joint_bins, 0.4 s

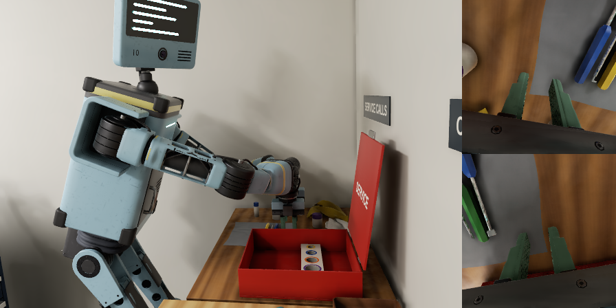R joints 85 0 -85 58 66 -81 -21, 529 24 796, 1 0 -100, 99 -17 1, 25. L joints 62 14 -37 71 34 -101 -72, 559 184 794, -1 1 -100, -98 18 1, 28. Torso joints 461. Base. Camera 364 -1199 1285, -2 99 -16, 100 1 -6

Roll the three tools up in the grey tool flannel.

126 126 127 124 126 131 127 58 127 127 127 124 127 133 127 65 128 128 128 128
